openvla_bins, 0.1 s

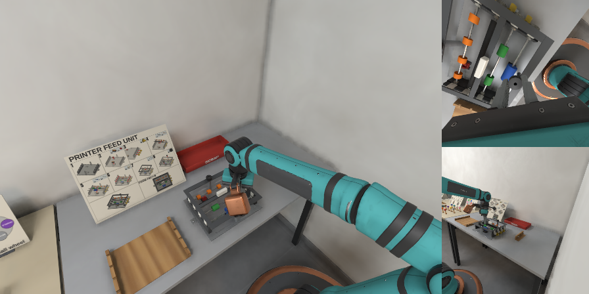R 65 192 844, 2 79 62, 98 12 -18, 26. Camera 793, -1 -79 -61

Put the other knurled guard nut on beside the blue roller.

127 132 125 126 111 114 35
